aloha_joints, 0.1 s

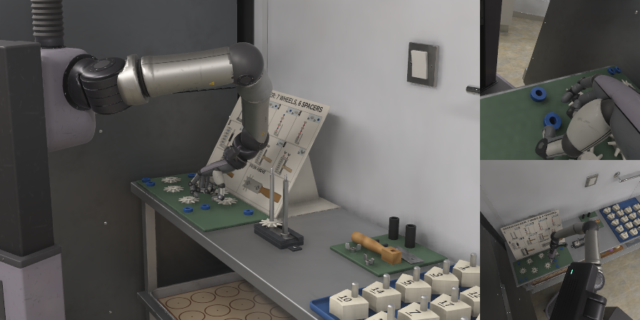R joints 111 52 28 99 -26 -56 -89, 349 -183 31, -37 -3 -93, -9 100 1, 25, tips 14 13 91, 13 65 91, 5 36 62, -9 34 55. Torso joints 779. Base. Camera -977 -1277 593, 78 58 -26, 60 -80 0
[1.942, 0.911, 0.492, 1.729, -0.460, -0.976, -1.550, 0.31, 0.014, 0.013, 0.091, 0.013, 0.065, 0.091, 0.005, 0.036, 0.062, -0.009, 0.034, 0.055, 0.779, 0.000, 0.000, 0.000]

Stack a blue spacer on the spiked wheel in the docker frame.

[1.922, 0.902, 0.502, 1.723, -0.450, -0.968, -1.558, 0.31, 0.014, 0.014, 0.091, 0.013, 0.065, 0.091, 0.005, 0.036, 0.062, -0.009, 0.034, 0.055, 0.779, 0.000, 0.000, 0.000]
